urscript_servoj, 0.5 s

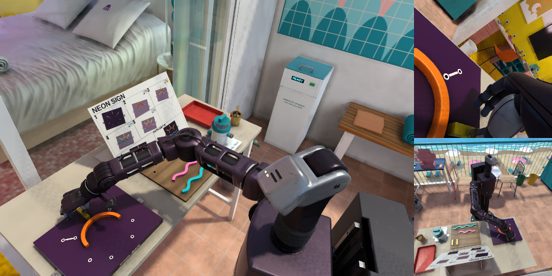R joints 88 25 -103 71 78 -32 -1, 650 -30 47, 27 -6 -96, 60 79 12, 25, tips 9 12 104, 19 53 107, 3 48 105, -7 27 56, -16 28 53. Torso joints 626. Base. Camera 139 314 812, 21 -74 -64, -94 -33 8
servoj([1.5308, 0.4317, -1.7971, 1.2438, 1.3671, -0.5537, -0.0207])
rq_move(175)
set_thumb([0.009, 0.012, 0.104])
set_index([0.019, 0.053, 0.107])
set_middle([0.003, 0.048, 0.105])
set_ring([-0.007, 0.027, 0.056])
set_little([-0.016, 0.028, 0.053])
set_torso([0.626])
set_base([0.000, 0.000, 0.0000])

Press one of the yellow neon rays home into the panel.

servoj([1.4937, 0.4131, -1.7953, 1.1948, 1.3910, -0.5259, -0.0673])
rq_move(225)
set_thumb([0.033, 0.026, 0.104])
set_ring([-0.008, 0.027, 0.057])
set_little([-0.016, 0.028, 0.052])
set_torso([0.624])
set_base([0.000, 0.000, -0.0001])
